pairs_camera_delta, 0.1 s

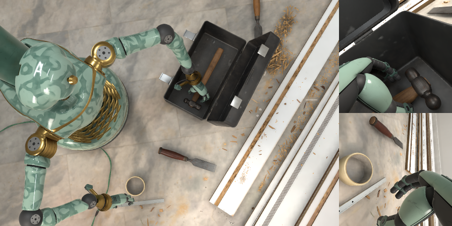R -192 372 1463, 6 52 85, 95 -30 11, 44, tips 13 11 104, 20 68 106, 5 67 105. L 120 -76 1615, -20 29 94, -88 -48 -4, 48, tips 13 -11 104, 20 -67 105, 5 -77 107. Camera 1644, -1 -13 -99

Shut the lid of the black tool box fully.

R: position x=+0 y=+0 z=+0 rotation rx=+0.0 ry=+0.1 rz=+0.0 grip=+1 thumb thumb_x=+0 thumb_y=-1 thumb_z=+0 index index_x=+0 index_y=+0 index_z=+0 middle middle_x=+0 middle_y=+1 middle_z=+0 | L: position x=+0 y=-6 z=-33 rotation rx=-2.6 ry=-1.4 rz=-2.7 grip=-4 thumb thumb_x=+0 thumb_y=+0 thumb_z=+0 index index_x=+0 index_y=+0 index_z=+0 middle middle_x=+1 middle_y=+8 middle_z=-2
